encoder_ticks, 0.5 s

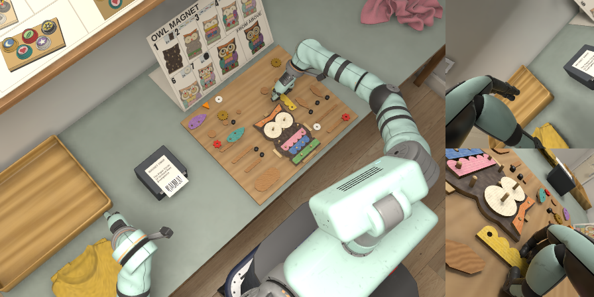R joints 38 49 -31 61 118 -89 -59, 494 -343 7, -1 -7 -100, 12 99 -7, 9, tips 14 24 90, 15 54 91, 6 37 61. L joints 24 57 13 133 108 -136 86, 401 335 290, 0 0 -100, -100 0 0, 81, tips 13 10 103, 18 -89 104, 3 -90 105. Torso joints 291. Base. Camera 76 344 1431, 27 -27 -93, -67 -74 2
2476,2602,1691,2741,3394,1040,1382,9,14,24,90,15,54,91,6,37,61,2316,2691,2194,3561,3278,506,3021,81,13,10,103,18,-89,104,3,-90,105,291,0,0,2048

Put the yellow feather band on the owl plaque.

2479,2632,1688,2796,3417,1007,1417,5,15,26,90,15,52,90,6,37,57,2315,2692,2196,3562,3279,506,3022,81,13,10,103,18,-89,104,3,-90,105,291,0,0,2048
